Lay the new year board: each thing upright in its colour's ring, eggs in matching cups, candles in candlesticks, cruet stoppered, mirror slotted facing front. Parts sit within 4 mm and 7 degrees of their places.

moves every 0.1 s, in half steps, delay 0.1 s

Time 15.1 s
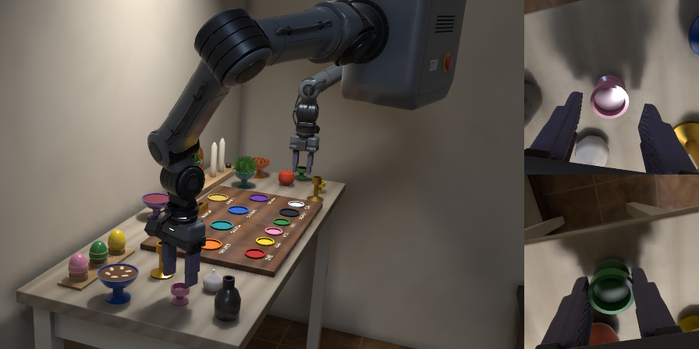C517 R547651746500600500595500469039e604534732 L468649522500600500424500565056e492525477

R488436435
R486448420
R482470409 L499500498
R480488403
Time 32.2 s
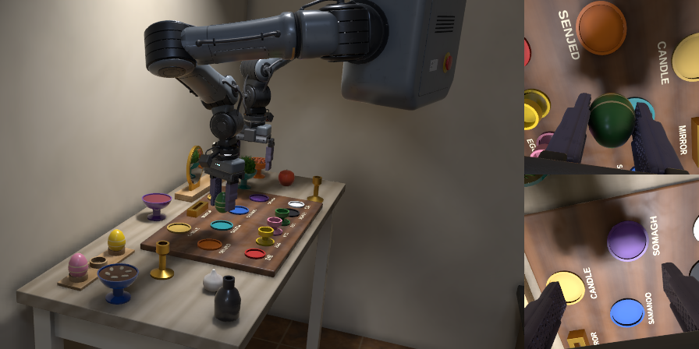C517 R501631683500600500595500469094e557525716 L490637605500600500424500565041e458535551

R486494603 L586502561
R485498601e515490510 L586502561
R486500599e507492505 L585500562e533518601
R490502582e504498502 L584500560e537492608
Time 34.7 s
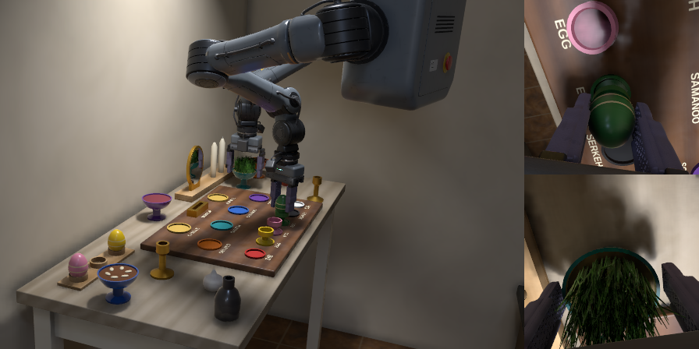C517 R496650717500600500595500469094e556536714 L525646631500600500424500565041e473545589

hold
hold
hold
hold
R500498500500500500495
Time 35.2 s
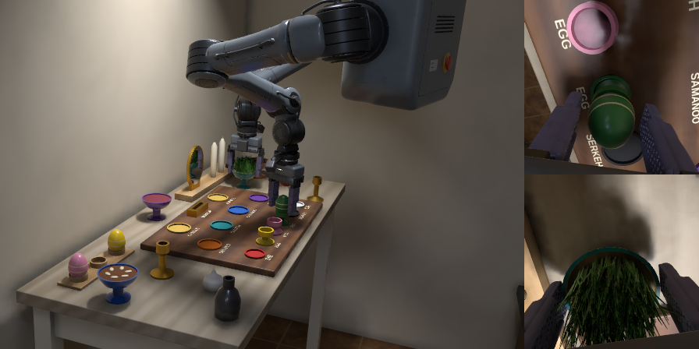C517 R496650717500600500595500469089e556536714 L525646631500600500424500565057e473545589

hold
R501500502500500500495
hold
hold
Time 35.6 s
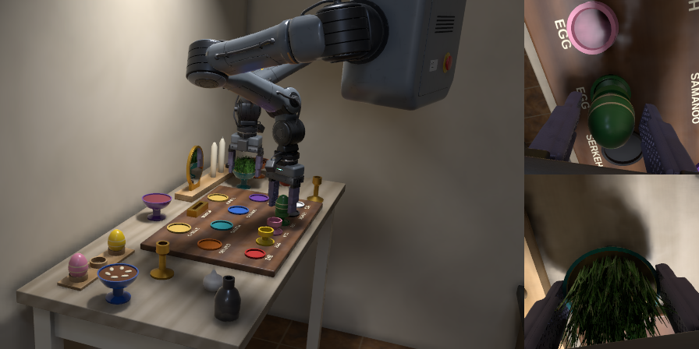C517 R496650717500600500595500469083e556536714 L525646631500600500424500565057e473545589

R500498500500500500505 L500498500
R499482498 L500482500
R498462492 L501464502
R496444473e504458511 L499452503
R492436447 L499444498500500500507e490450506
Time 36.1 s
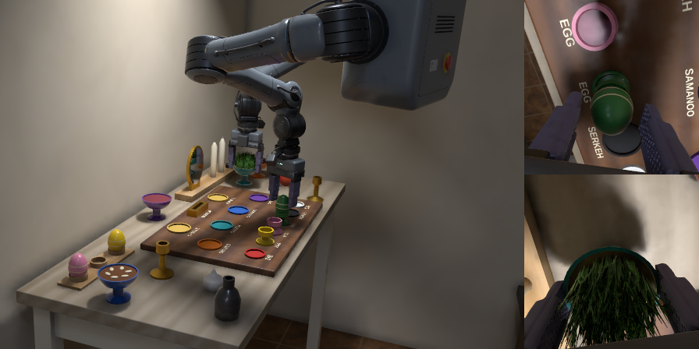C517 R496643715500600500595500469083e557531716 L525639631500600500424500565057e472541589

R489452421 L492434482e483422503
R488474405 L482434462e478422485
R487490394 L472460433e465448451
R487498394 L463494413
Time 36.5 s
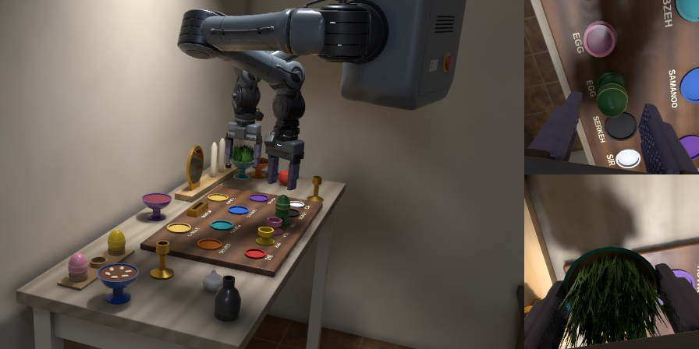C517 R494635695500600500595500469083e554527713 L521627622500600500424500565064e467527585

R487500394 L458514404
R488500396 L460520403
R486500397 L460522403e470518385
R486500397 L457524402e481516379
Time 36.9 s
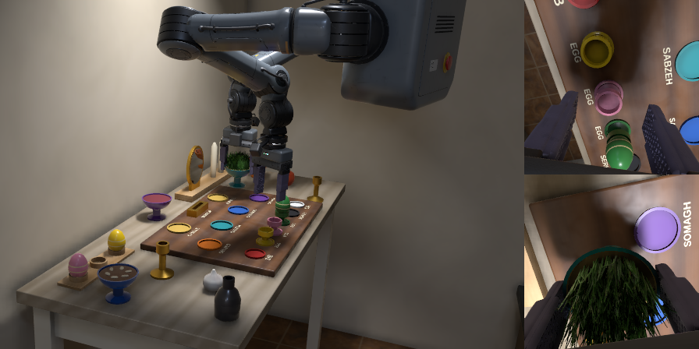C517 R491636672500600500595500469083e546530705 L512631601500600500424500565064e459529562

R487500394 L459524401
R488500396e457508439 L458522404e502514360
R486498397e457506435 L458524404e518524341
R486498397e462510432 L460524403e535520338
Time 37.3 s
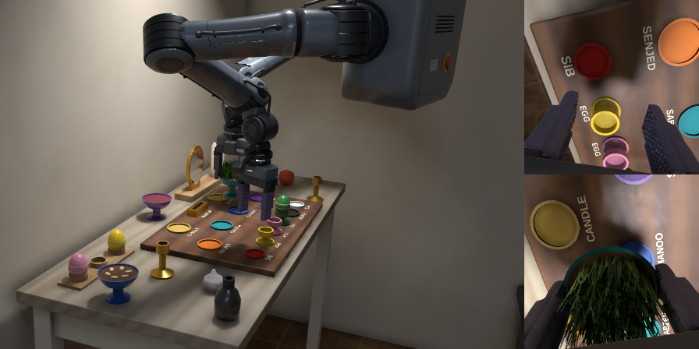C517 R488636649500600500595500469083e536532692 L503636580500600500424500565064e459532530

R488500396e465514428 L460522403e553512341
R486502397e470516425 L458522404
R487506403e473516423 L457524402
R488512412e479516424 L458522404
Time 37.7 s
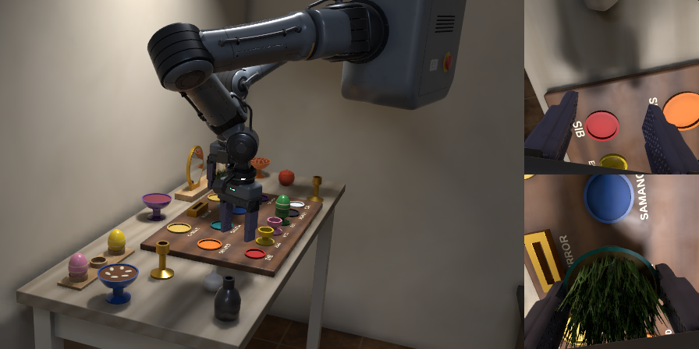C517 R485636626500600500595500469083e529536675 L494641558500600500424500565064e472531498

R493520441e488516444 L461522409e575486403
R498524473 L465520416
R500518496 L473516435
L479510459
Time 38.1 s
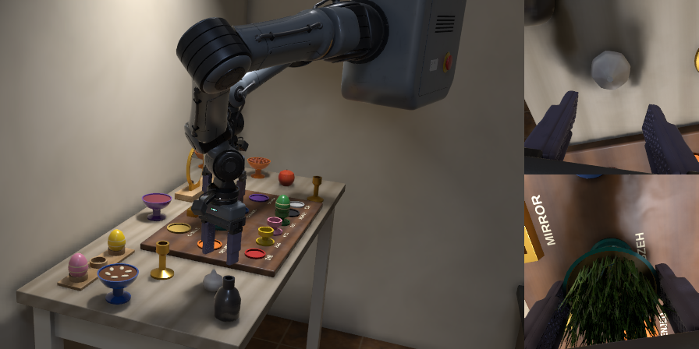C517 R484641618500600500595500469083e528539667 L486645540500600500424500565064e486528482

L489504481
hold
hold
hold
hold
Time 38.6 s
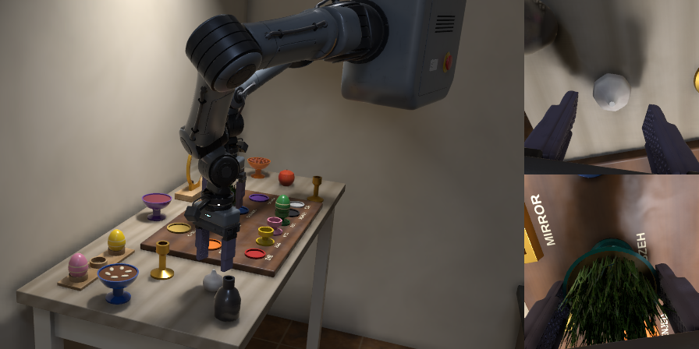C517 R484641618500600500595500469083e528539667 L485646537500600500424500565064e488527480

hold
R500510500 L500514500
R502520499 L500532500
R502520499 L501546502
R500516500 L500550500
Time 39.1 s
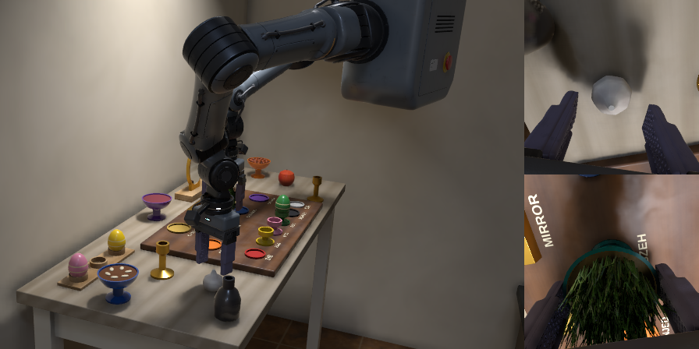C517 R484644618500600500595500469083e528541666 L485651537500600500424500565064e485530483

R498510501 L500542500
L500530500
L500514500
hold
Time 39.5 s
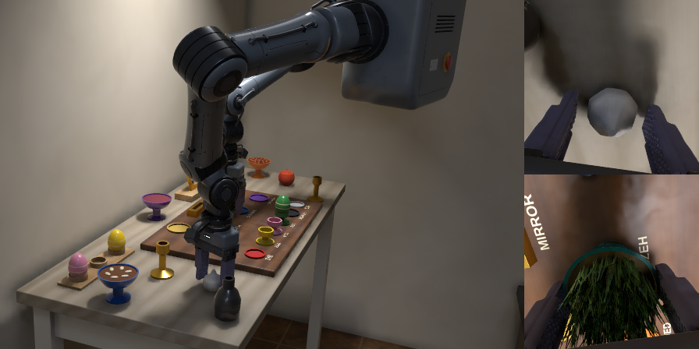C517 R484645618500600500595500469083e528542665 L485659538500600500424500565064e482533487

hold
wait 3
L497500499
hold
hold
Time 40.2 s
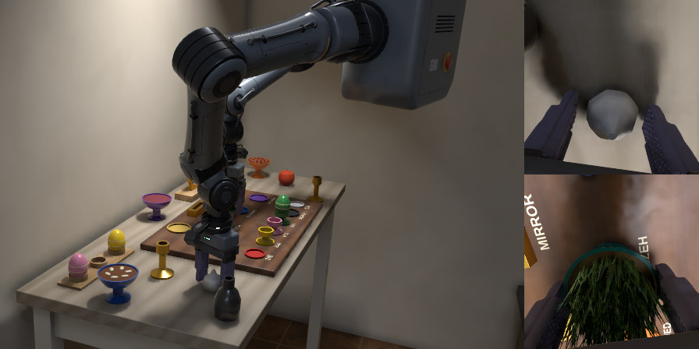C517 R484645618500600500595500469083e528542665 L485659537500600500424500565064e482533486

hold
R499502498500500500511 L500498500500500500495
hold
L500500500
hold
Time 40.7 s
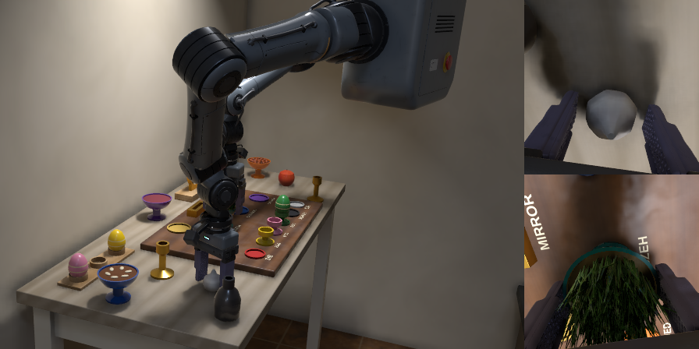C517 R484645618500600500595500469083e528542665 L485659538500600500424500565059e482533486

L500500500500500500495
R500500500
L500500500500500500495
hold
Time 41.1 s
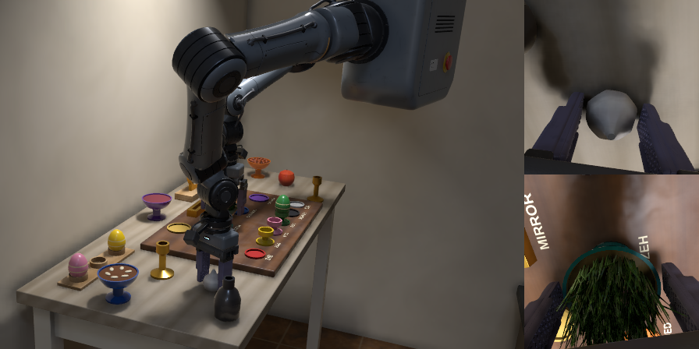C517 R484646618500600500595500469094e528542665 L485659538500600500424500565049e482533486

L500500500500500500495
hold
L500500500500500500495
hold
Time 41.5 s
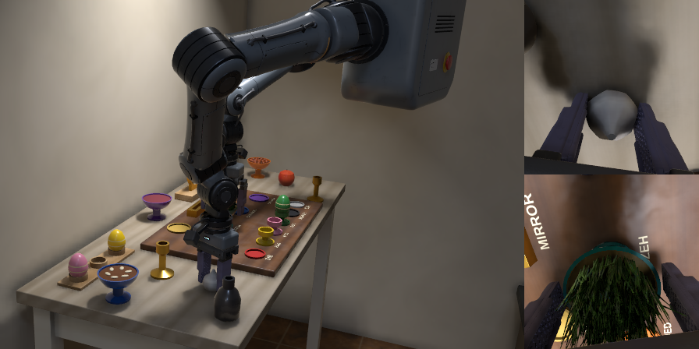C517 R484645618500600500595500469094e528542665 L485659538500600500424500565046e482533486

R500492500 L501490502
R500476500 L502474503
R500460500 L507456519
R500450500 L516442544
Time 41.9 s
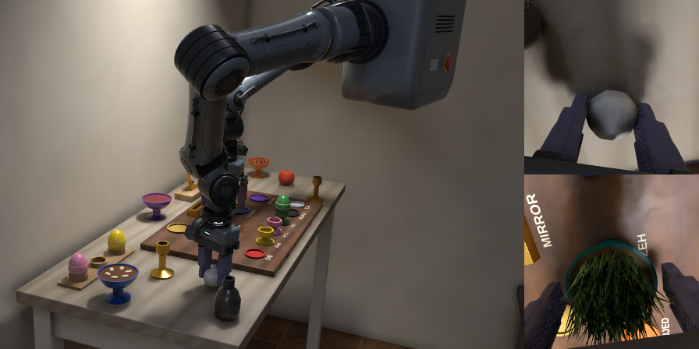C517 R484640618500600500595500469094e528539667 L486653539500600500424500565046e483531485

R501438502 L526444568
R498420501 L532454583
R501418518e497444527 L536468590
R508432546e507428547 L537478594
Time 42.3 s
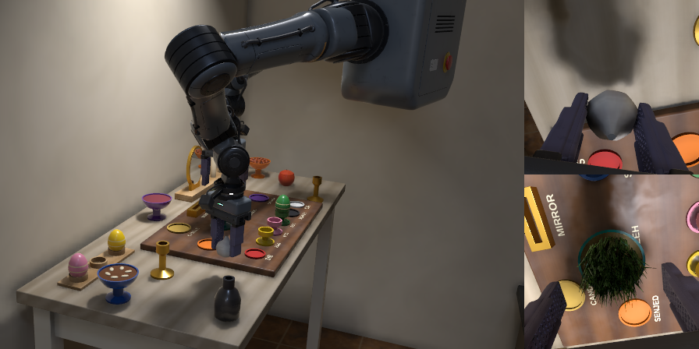C517 R484624619500600500595500469094e527530672 L492643556500600500424500565046e475534495

R516458574e514424559 L539482598
R517486592e524452569 L539482598
R518506598e534484575 L540482597
R521516599e536496574 L540482597
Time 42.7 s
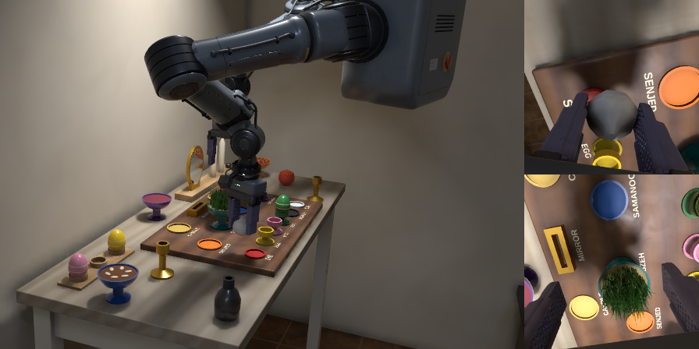C517 R488620638500600500595500469094e532519687 L501639578500600500424500565046e463540521

R519520600 L539482598e475510640
R516520599 L539484595e485490648
R516520599e544510563 L539482595e496476648
R518520598e546512559 L539482598e508464644
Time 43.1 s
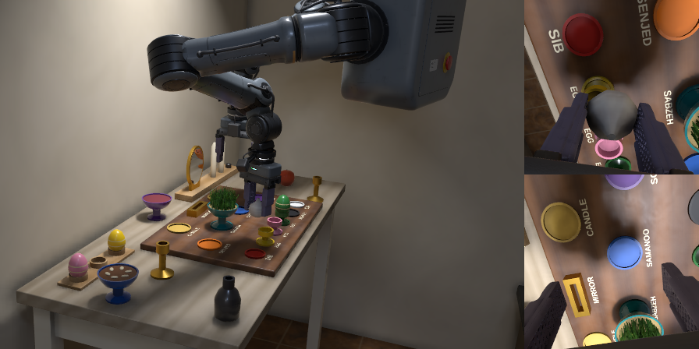C517 R492624660500600500595500469094e542520701 L509635599500600500424500565046e459539554

R519520600 L538482596e519460632
R518520598 L538482593
R518520598 L539482595e535476604
R520520597 L540482597e542466603
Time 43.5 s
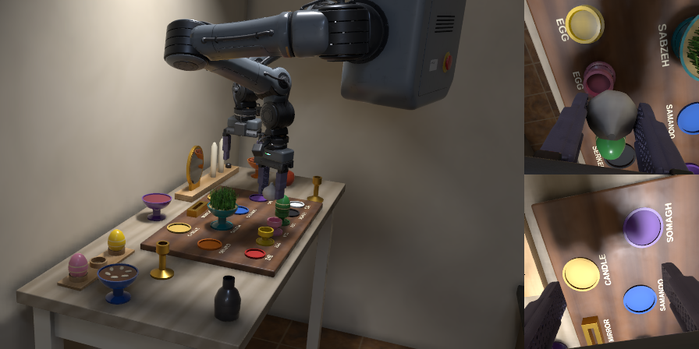C517 R496629682500600500595500469094e551521712 L518631620500600500424500565046e465532580

R517518601 L539486598
R516518599 L539492595
R518520598 L538506593
R518520598 L538522593
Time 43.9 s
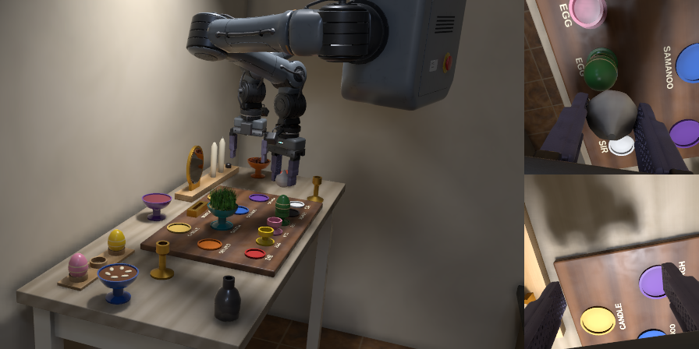C517 R500633704500600500595500469094e560522718 L527630642500600500424500565046e476531599

R518520598e523504516 L536538590e566522566
R518520598e519504512 L533548585e567534556
R516518599 L530554580e569546547
R518520598e521528508 L531554572
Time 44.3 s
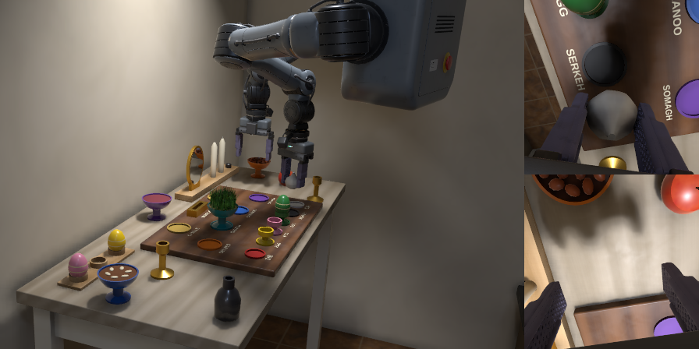C517 R504637726500600500595500469094e564524721 L534640661500600500424501565046e491539611

R519518596 L522550554
R518518591 L509544527e535542508
R510514573 L500530504e513538495
R507512552 L497514499
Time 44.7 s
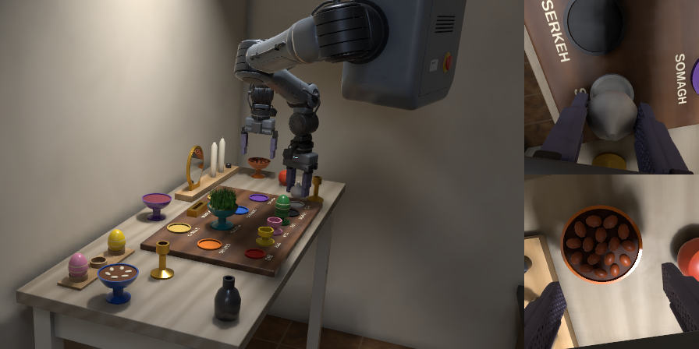C517 R507641746500600499595500469094e565530721 L537649669500600500424500565046e500547615

R505506532
R502502515
hold
L499500498
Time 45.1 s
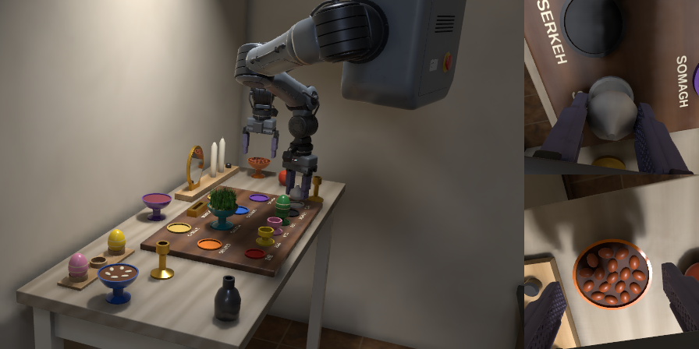C517 R508642750500600500595500469094e564531720 L537650669500600500424500565046e500547615

hold
R499508498 L500506500
R501526497e499526494 L502516499
R502538496e497540490 L502522499
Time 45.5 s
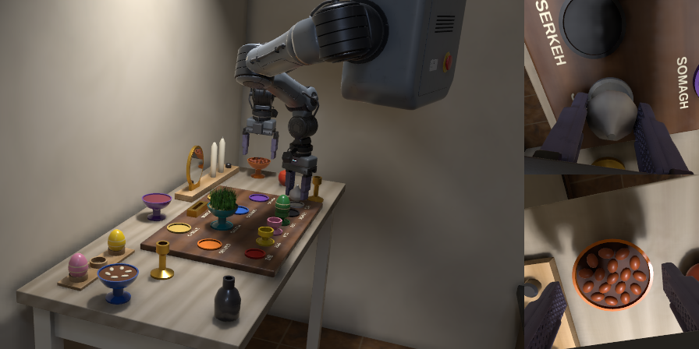C517 R508644750500600500595500469094e564534720 L537651669500600500424500565046e501548615

R501536497e495536487 L502520499
R498524501 L501514502e507516496
hold
R500502500 L500502500
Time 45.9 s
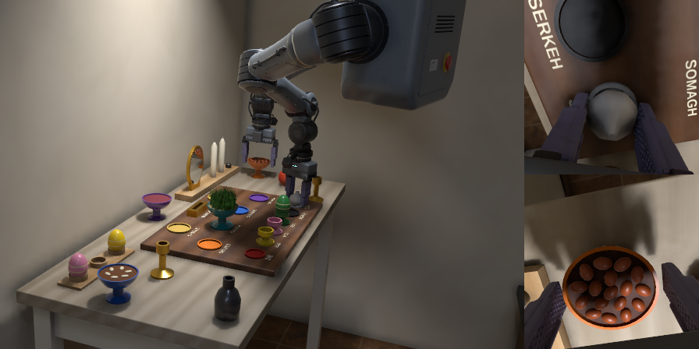C517 R508650749500600500595500469094e562539717 L538654669500600500424500565046e502551614

hold
hold
R500500500500500500495 L500502500500500500518
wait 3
L500500500
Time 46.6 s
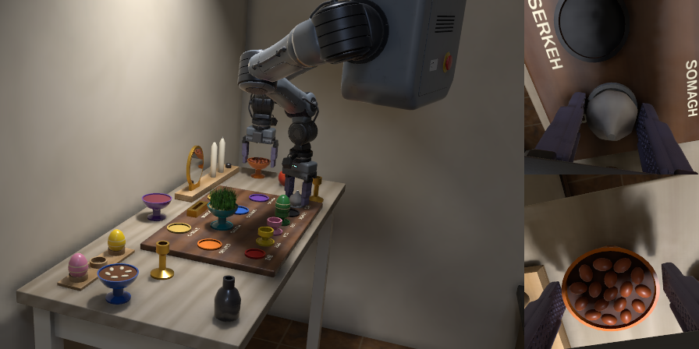C517 R508650749500600500595500469089e562539717 L538655669500600500424500565064e502551614

R500500500500500500495
hold
R500500500500500500495
hold
